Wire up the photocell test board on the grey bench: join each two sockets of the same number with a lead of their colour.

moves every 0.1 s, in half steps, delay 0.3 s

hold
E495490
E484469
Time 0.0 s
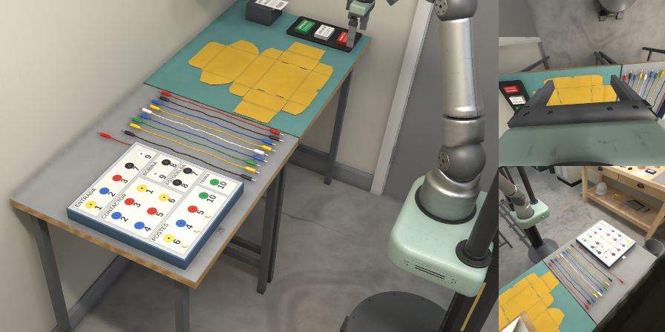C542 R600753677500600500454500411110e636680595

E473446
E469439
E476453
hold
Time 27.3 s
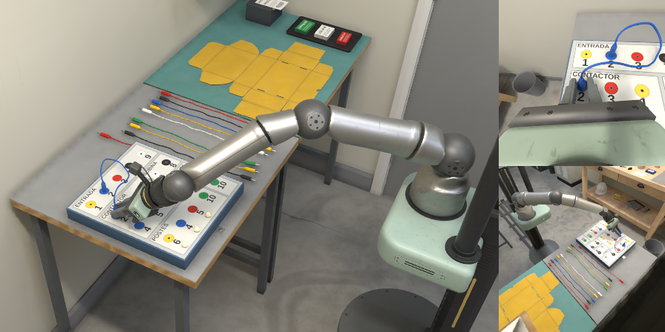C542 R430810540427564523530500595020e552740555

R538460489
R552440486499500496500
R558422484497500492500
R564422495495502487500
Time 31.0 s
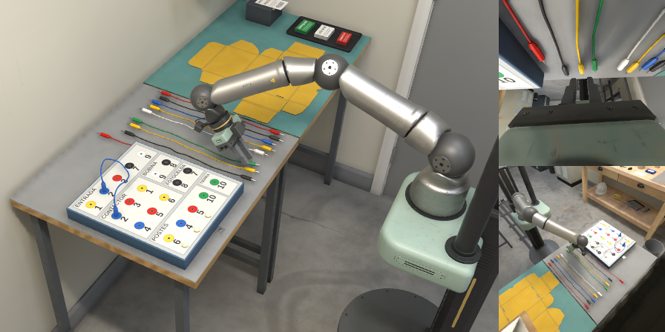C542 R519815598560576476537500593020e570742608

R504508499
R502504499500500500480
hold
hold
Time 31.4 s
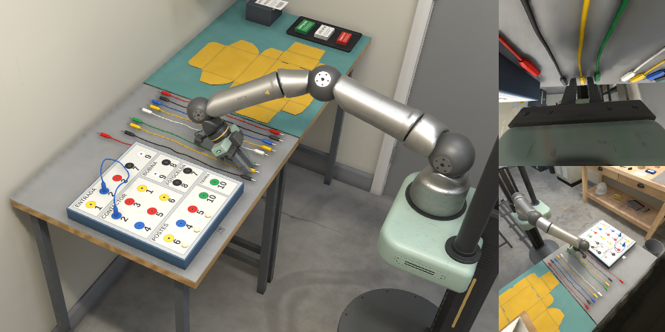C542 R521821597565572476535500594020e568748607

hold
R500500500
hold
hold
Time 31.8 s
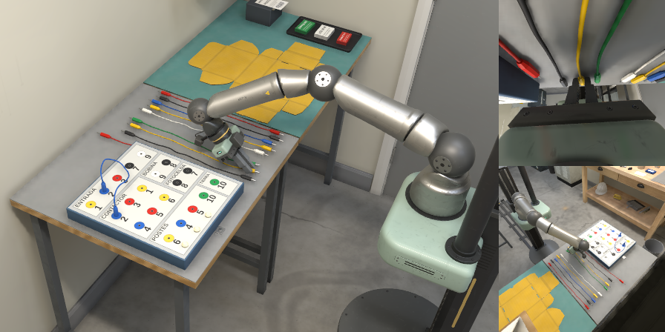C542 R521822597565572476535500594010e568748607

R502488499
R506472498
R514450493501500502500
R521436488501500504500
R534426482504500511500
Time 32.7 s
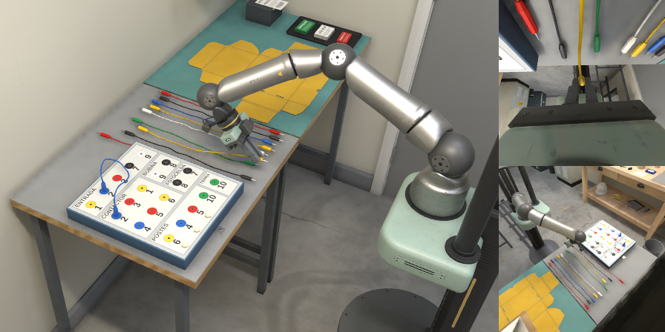C542 R527806594560577478535500594011e575733610

R561412468510502528500e608386482
R561412468510500528500e613394467
R561412468509500526500e617416472
R557414470509502526500e618444491
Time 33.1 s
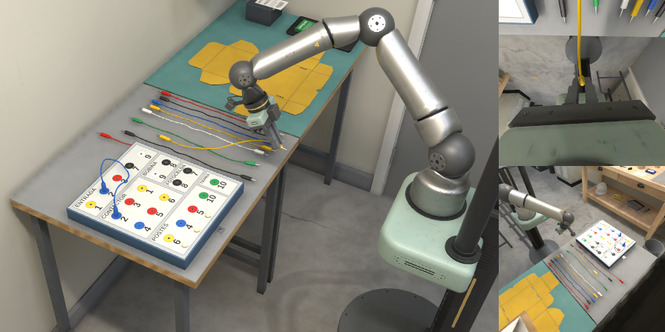C542 R540788588544588483536500593011e595706611

R554418473509502525500e612462499
R546430475507500521500e594474497
R537444479506500517500e573490504
R523456486505502513500e552496503
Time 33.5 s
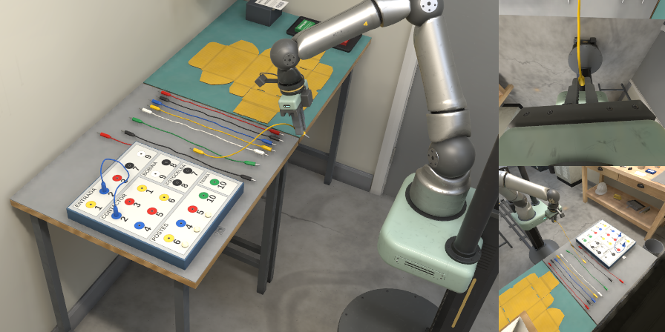C542 R553769581524597491536500593011e620688606

R505470490504502511500
R473488490504500511500
R444504492504500511500
R423514493504500511500
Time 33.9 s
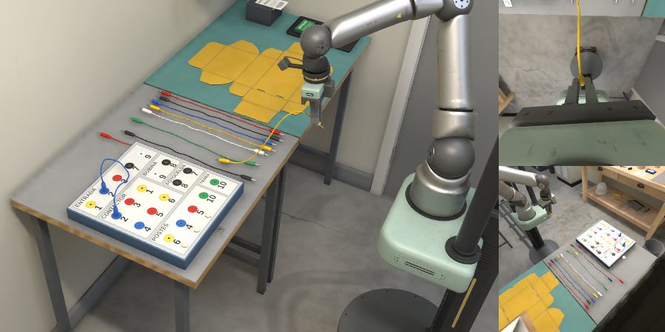C542 R560757577511599495537500593011e638684605

R411520493505502513500
R398524493505502515500
R389526492507502514500
R382526490508502516500
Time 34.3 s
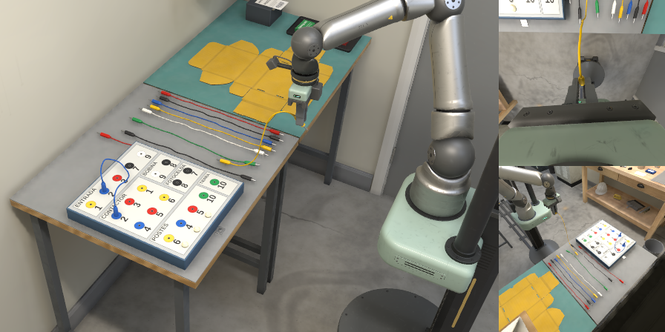C542 R549758575505600498537500593011e632683603

R380526491507500519500e410536497
R378528491507500519500e412542497
R378528491506502517500
R380528491506502517500
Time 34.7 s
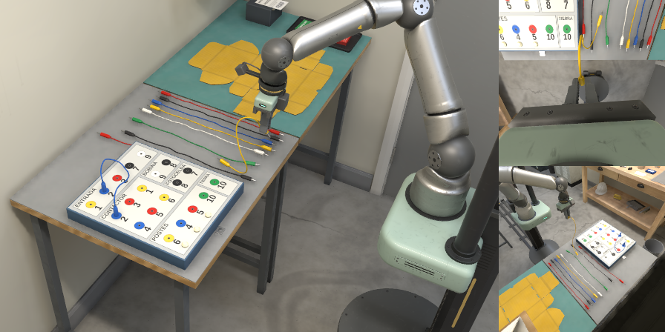C542 R523764573493600503539500592011e613687601

R379528493508502518500
R378526491508502518500
R378526490508502518500
R381526493506502517500
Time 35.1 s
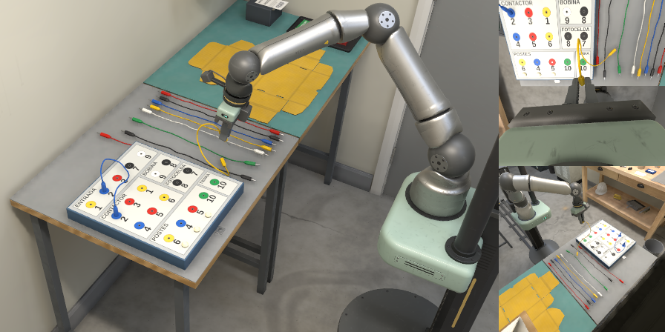C542 R497770571481598508540500592011e594697599

R381528493506502517500
R381528493508502518500
R387526491508502518500
R404526493508502516500
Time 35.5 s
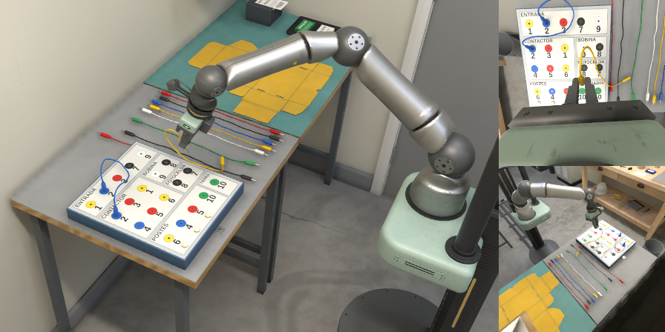C542 R470776569470594513541500591011e576709591

R423530497508500516500
R451540498509500520500
R478550499510500524500
R497560499512500528500
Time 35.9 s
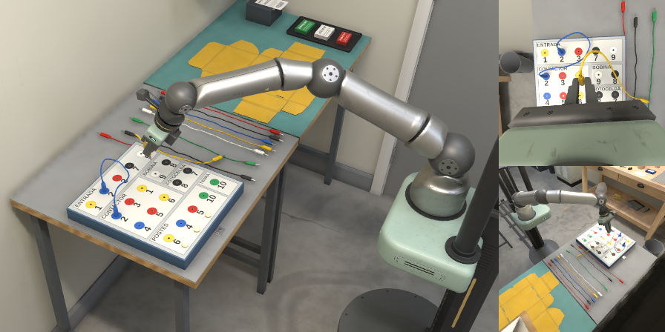C542 R448782567459589519542500591011e561725578

R506568498512500530500
R508564497510500524500
R506554498508500518500
R504542499
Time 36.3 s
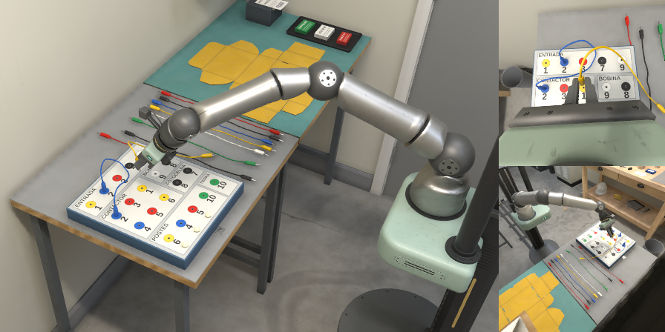C542 R443793567443578526542500591011e560726577

R502532499
R500526500
R500522500501500502500
R500514500
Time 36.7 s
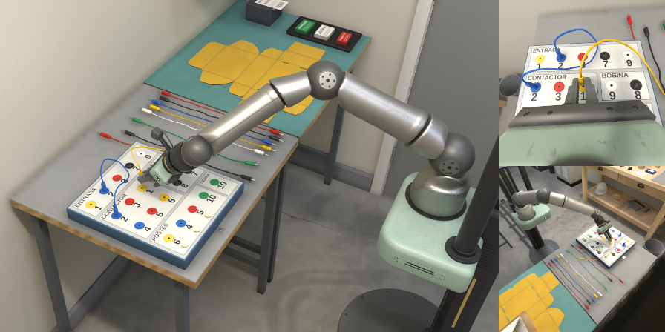C542 R445804566435570530542500591011e561725576

R502510499
hold
hold
R501504497
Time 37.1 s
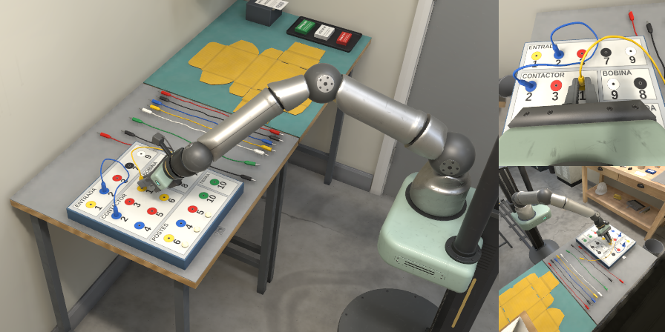C542 R444808566434569530542500591011e560727575

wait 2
R504514499499500496500
R504524499498500494500
R506530498
R506530498
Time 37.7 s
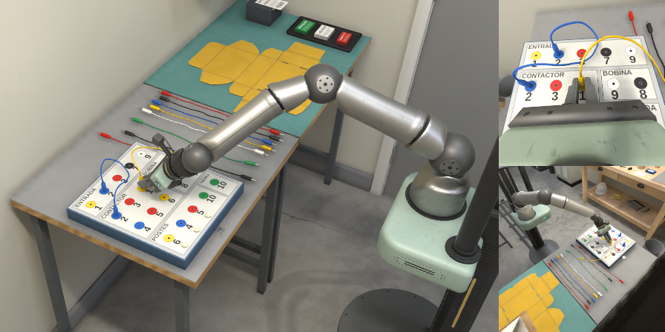C542 R444808566434569531542500591011e559727575

R504528499
hold
hold
R502510499499500496500
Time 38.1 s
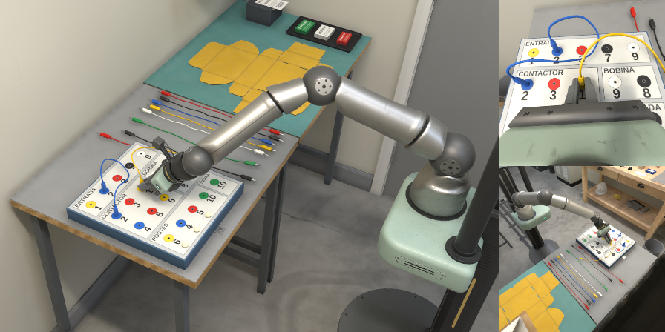C542 R444811566434569531542500591011e559729575

R500498500497500499500
R500496500
hold
hold
R500496500500500500510
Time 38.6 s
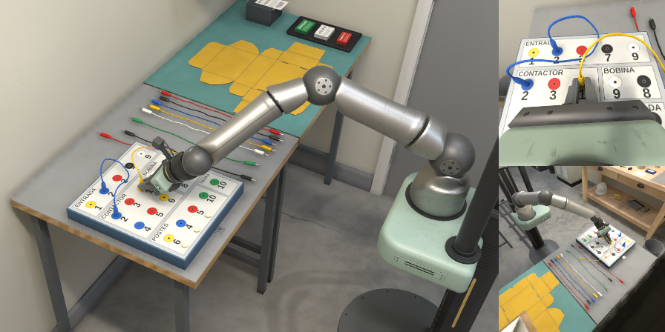C542 R444811566434569530542500591011e559729575

R500496500500500500509
R500498500
hold
R504496499
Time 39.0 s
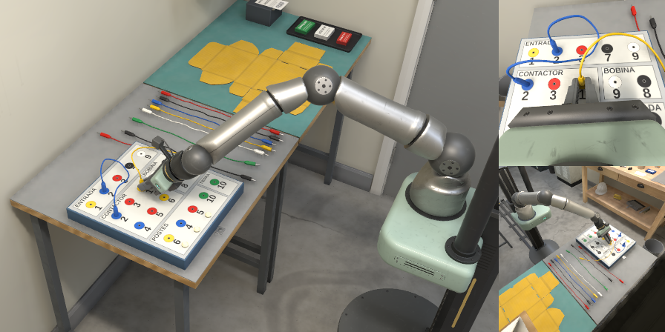C542 R444811566435569530542500591012e559729575

R511490496
R522476490
R535458484499500498500
R545438478497498492500
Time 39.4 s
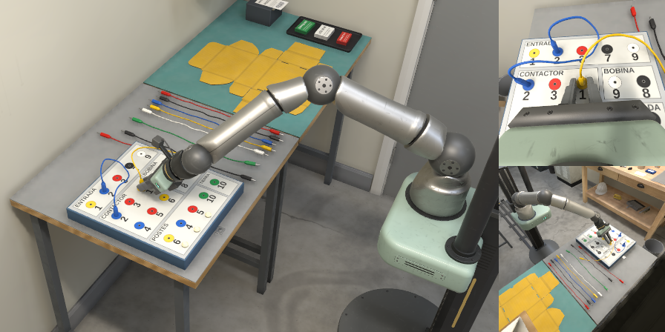C542 R444810566435569530542500591020e559728575

R553422475495496485500
R552422484492494477500
R549436496489492468500
R544462517487488458500
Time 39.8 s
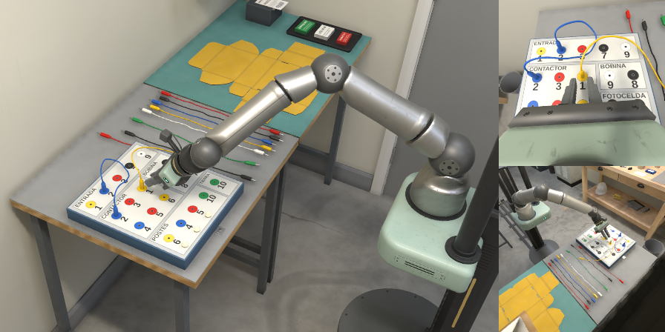C542 R452801563436571529541500591020e564718576

R542488541486484448500
R544508565487478443500
R550516584489472443500
R553514598493468449500
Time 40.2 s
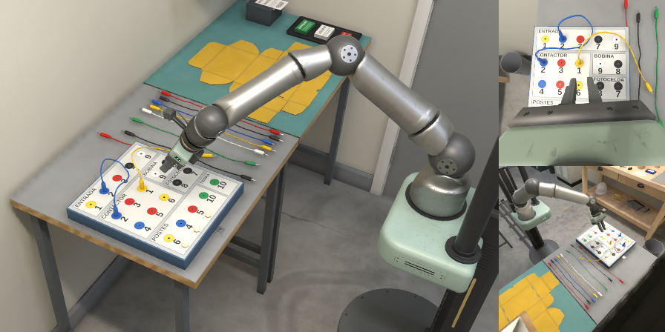C542 R463787562452585520535498593020e571711583

R552514607499466460500
R553514609504468463500
R551512603507470459500
R545516588507476459500
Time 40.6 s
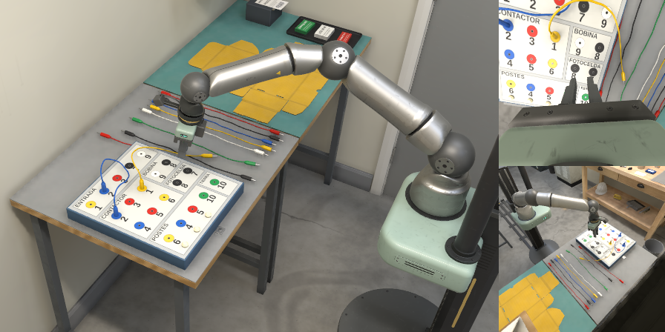C542 R473789579488599507514495599020e569721593

R540526567508482463500
R529532541507488472500
R517528519505494483500
R510520509504498492500
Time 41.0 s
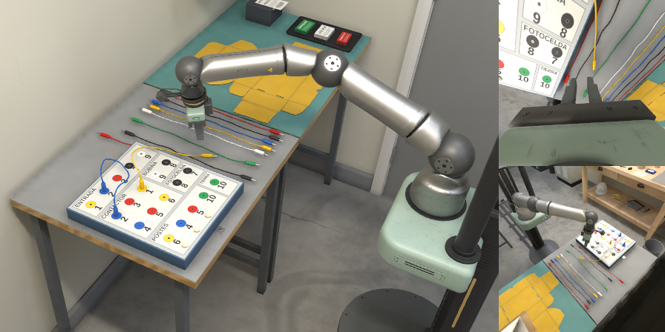C542 R484792601515598510490491599020e566730595

R503510503
R500504500
hold
hold
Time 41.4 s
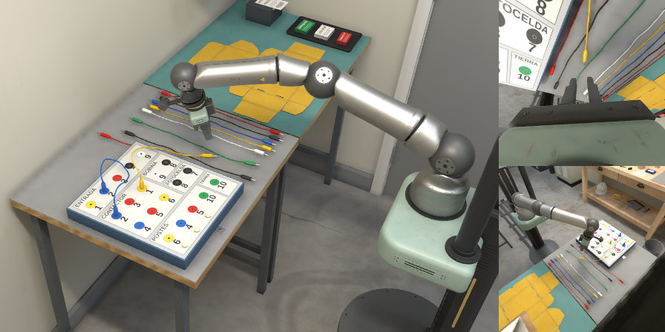C542 R489798607528595515483490598020e563737593

R499512503497504499500
R498526507496508499500
R494548515493512498500
R494562519491516499500
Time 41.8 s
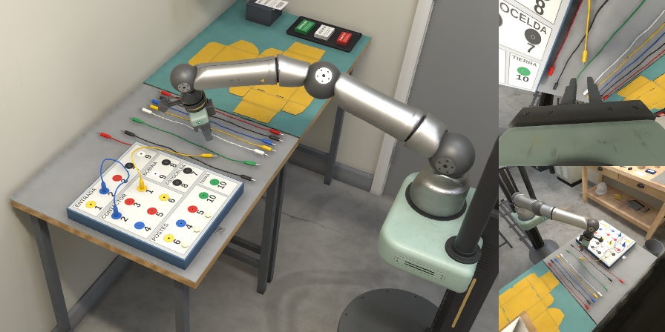C542 R489798607528595515483490598020e563737593

R495570517489518500500
R498566513489516500500
R499556509494510500500
R499544504
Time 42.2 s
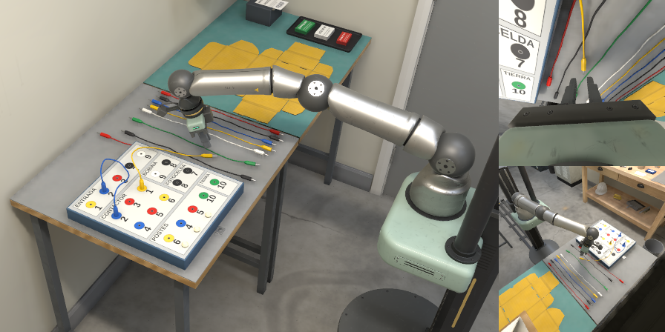C542 R488810611531595506494496600020e560747592

R501526502500502500500
R500516500
R500508500
R501502502
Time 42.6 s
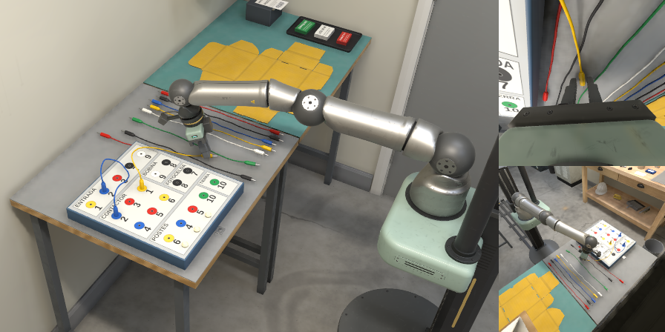C542 R488821612531595500500500600020e558758591

hold
R498500501500500500480
R500500500
hold
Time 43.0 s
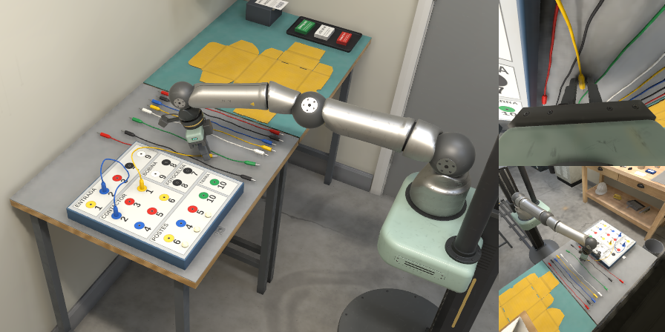C542 R488823612531595500501500600020e557759590

hold
hold
hold
R496488495501500502500
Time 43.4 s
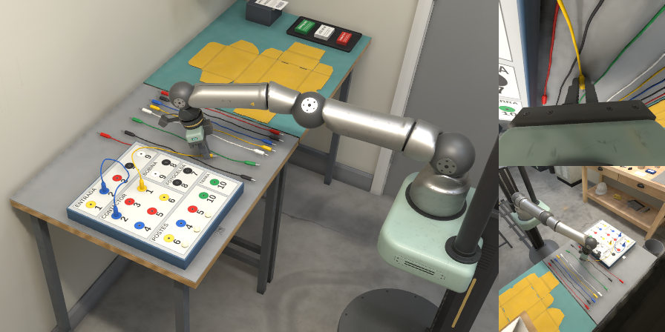C542 R488822612531595500501500600011e557759590

R492474490499500504500
R481450483500500511500
R467434473499500515500
R451426458501500521500
R435430446501502527500
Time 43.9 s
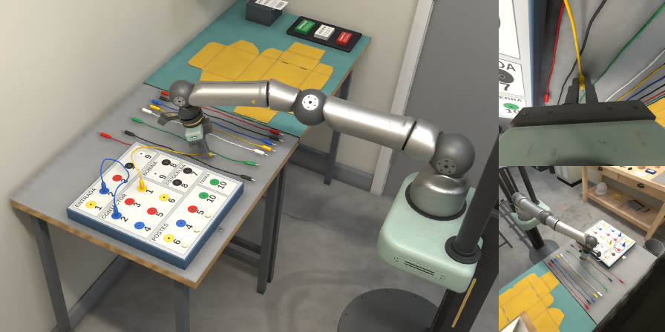C542 R487820611530596500500500600011e558757591

R428432438500502532500
R423434436499502534500
R421436432500502536500
R419440433500502538500
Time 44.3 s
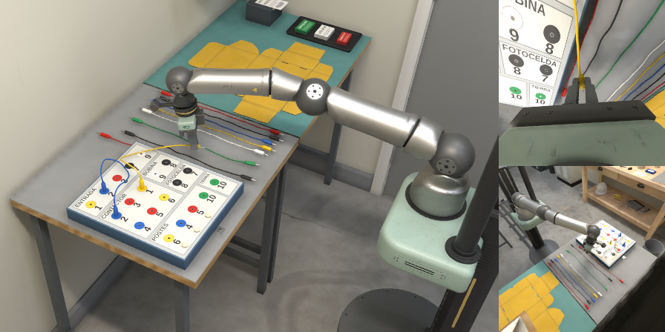C542 R477805603514599500501500600011e558747588

R412454431500500542500
R405472429500500549500
R400484427501502552500
R400486425501502557500
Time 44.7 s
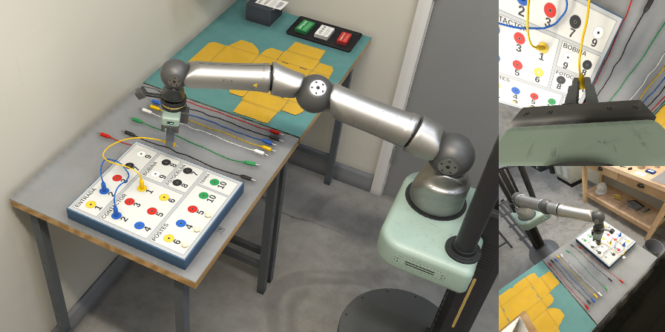C542 R460791588488599500503500600011e557740582

R398490421501500559500
R401488422502500561500
R404490423503502558500
R409492428503502556500
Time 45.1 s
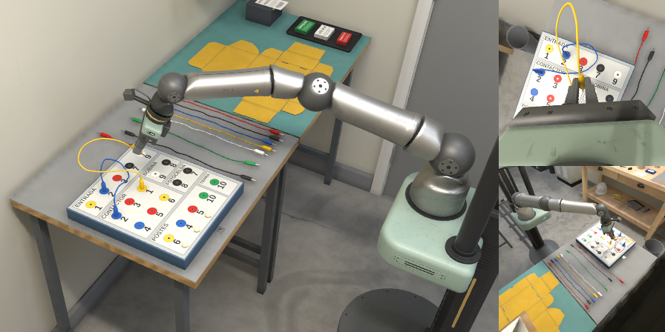C542 R438785572451587502504500600011e557736579

R426504441503500550500
R451516458501500540500
R476532479500500525500
R493540492501500515500
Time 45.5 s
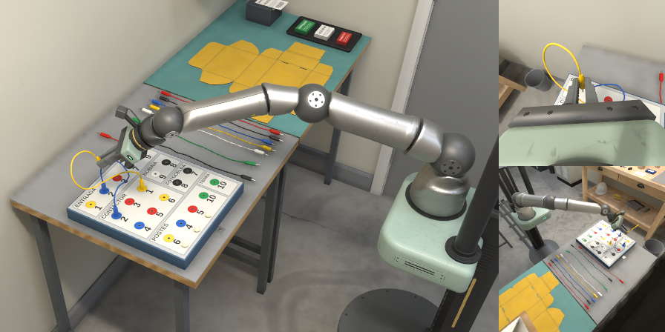C542 R417783555419559504505500600011e554741569

R500542500501500510500
R503540501501500508500
R504544501501502508500e498516501
R503542503499502509500
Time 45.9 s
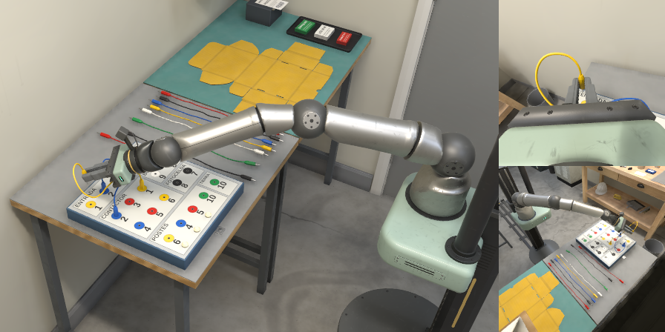C542 R411788549409540504504500600011e552745561

R502540499499500509500
R501534502501500508500
R500532500
R500528500
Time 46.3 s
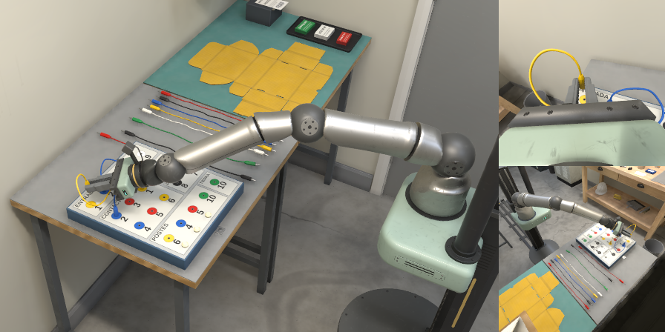C542 R412798549406535505505500600011e551749561

R499524498
R499522498
R499516498
R500512500
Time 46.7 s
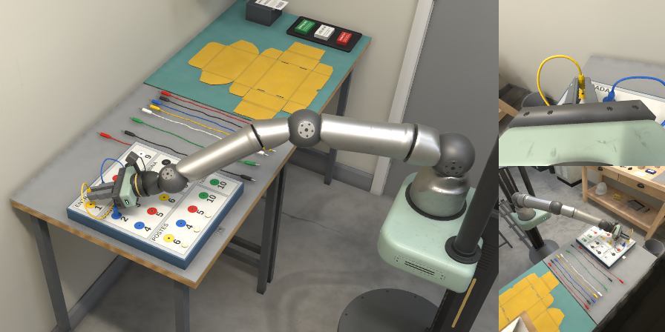C542 R412805550405531505505500600011e551755564

R502510499
hold
R500510500499500498500
hold
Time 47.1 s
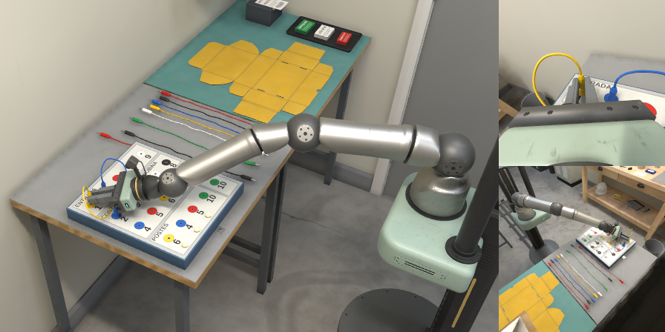C542 R412807549405531505505500600011e550758564

hold
hold
R501510497
R501514497499500498500
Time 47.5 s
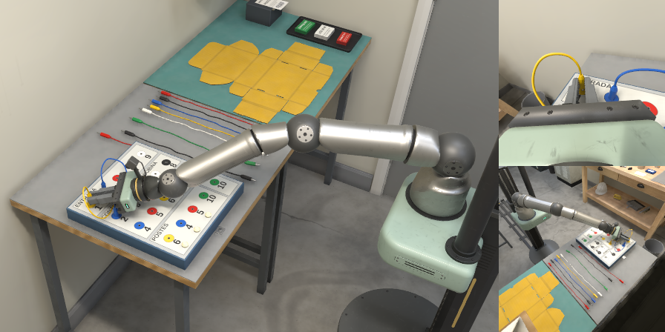C542 R412808550405531504505500600011e550758564

R501514497
hold
hold
R501506497
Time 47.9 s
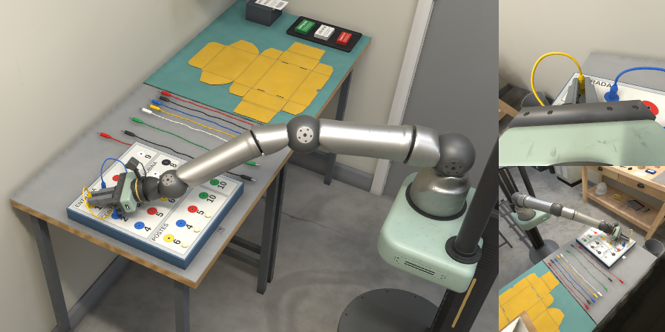C542 R412808550405531505505500600011e550759564

R501500497501498496510
R501498497501498497506
R499496498500500500500
R500500500
Re500510513
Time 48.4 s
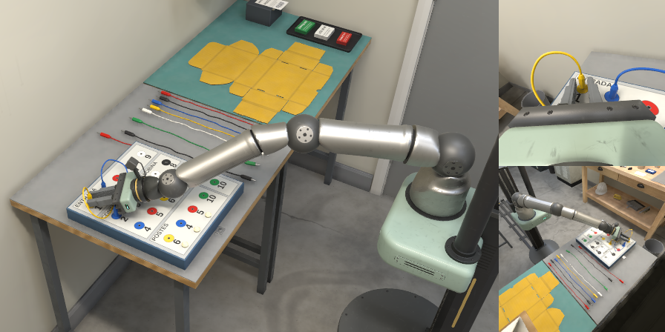C542 R412809549405532504504500600021e550758564

Re503516522
Re503518520
R500500500499500498500
R499502503499500492500
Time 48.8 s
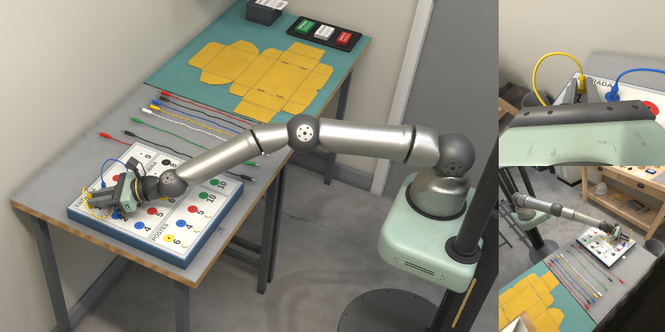C542 R412808549405532504504500600017e550759565

R499500503501500485500e500488483
R501500502500502483500
R500500500499502485500
R499500498499500492500
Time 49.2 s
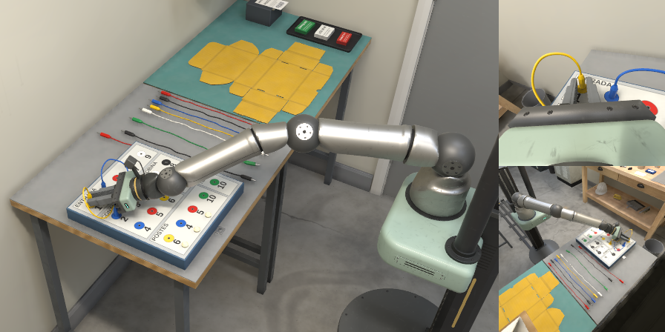C542 R412809549406535504504500600017e551760566

R501500497
hold
R500500500500500500483
hold
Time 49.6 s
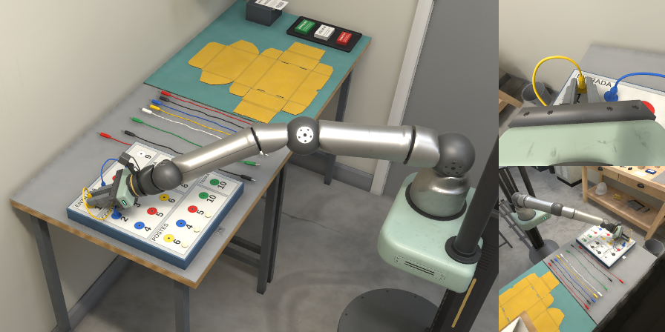C542 R412809549410544504505500600017e550759563

hold
hold
hold
hold
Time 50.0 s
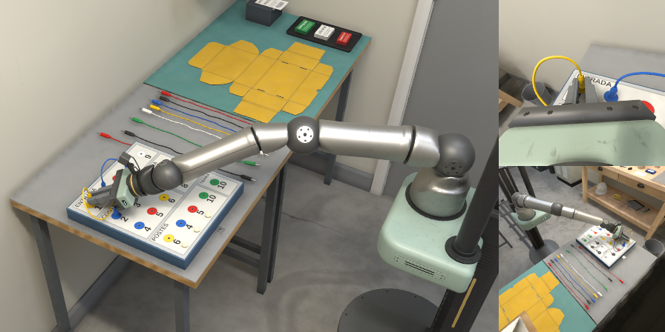C542 R412809549410544504505500600011e550759563

R502512499499500498500
R503522497499500496500
R503534497501500496500
R503542497
R503538497
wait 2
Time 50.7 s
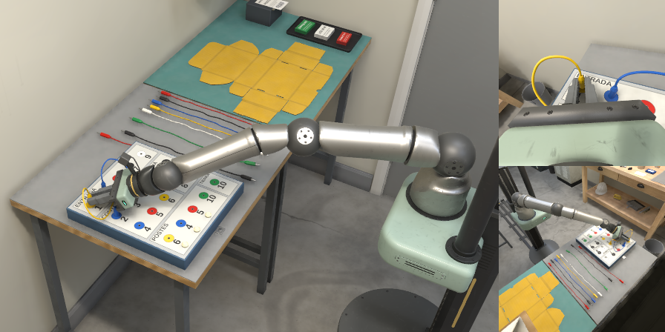C542 R412809549410544504505500600011e550760562

R502514499499500496500
R500500500499500498500
R500496500
hold
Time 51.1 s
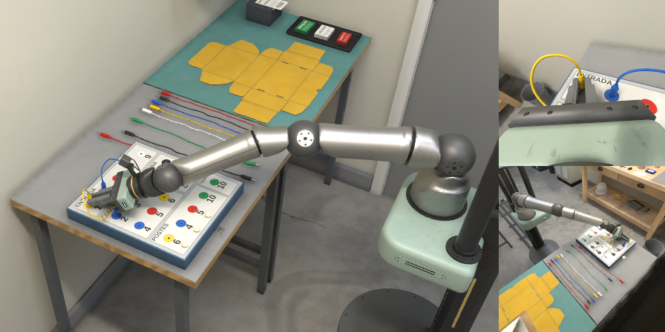C542 R412810549410543504505500600011e550761562

hold
hold
R500494500
R500492500
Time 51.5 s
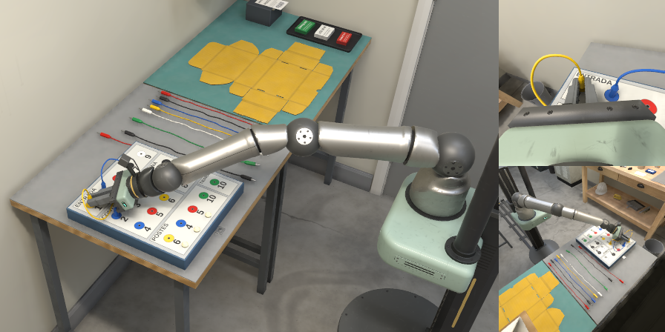C542 R412810549410544504505500600011e550760562

hold
hold
R500492500501500502510
R500492500501500502509
hold
